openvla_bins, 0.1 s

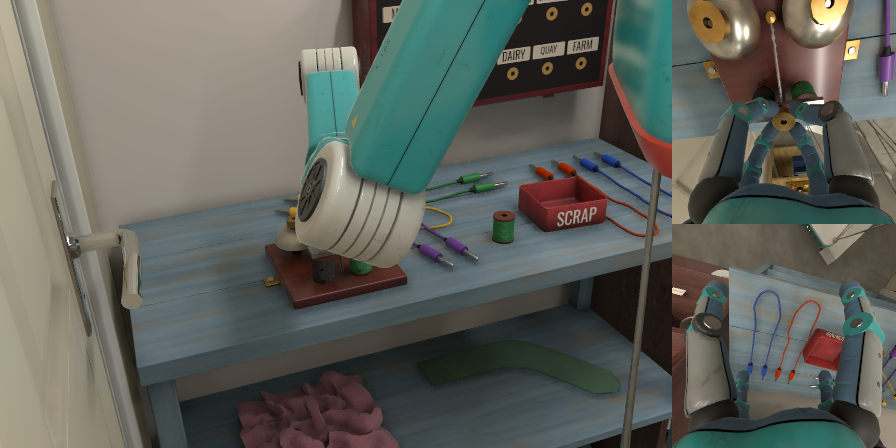R 528 -157 999, 5 89 45, -97 -5 22, 126, tips 0 -73 123, 72 0 123, 0 72 123, -72 0 123. L 6 11 951, 6 89 45, 56 -40 72, 20, tips 0 16 122, 16 0 123, 0 -17 123, -17 0 123. Base. Camera 1324, -5 -89 -45

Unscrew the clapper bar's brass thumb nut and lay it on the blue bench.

128 128 128 128 128 128 255 128 128 128 128 128 128 128 128 128 128 128 128 128 128 128 128 128 128 48 128 129 128 129 128 128 128 126 128 126 128 128 128 128 128
